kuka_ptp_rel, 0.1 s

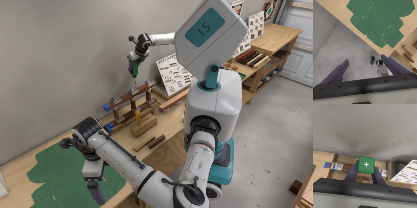R joints 115 46 -96 99 -101 94 -102, 567 -286 394, 45 -24 -86, -47 -88 0, 42. L joints 4 110 13 105 114 -101 38, 346 455 383, 0 0 -100, 33 -94 0, 128. Torso joints 382. Base. Camera 63 718 1020, 25 -72 -64, -95 -32 -1

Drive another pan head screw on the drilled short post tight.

R: PTP_REL {A1 -0.30, A2 0.06, A3 -0.13, A4 0.10, A5 -0.24, A6 -0.29, A7 0.12}
R: GRIP(31.8)
L: PTP_REL {A1 -0.12, A2 0.07, A3 0.05, A4 -0.04, A5 0.04, A6 0.06, A7 -0.02}
